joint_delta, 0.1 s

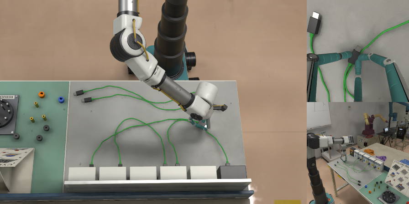R joints 79 11 -118 68 -90 53 -84, 534 53 20, 6 7 -100, 82 -58 0, 7, tips 0 -21 198, 4 2 200, -3 3 200. Torso joints 496. Base. Camera 1172 -298 1753, -40 8 -91, 11 99 4

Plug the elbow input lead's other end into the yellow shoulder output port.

R498500495518490495509563t500539483i451471464m549471464 B500500500
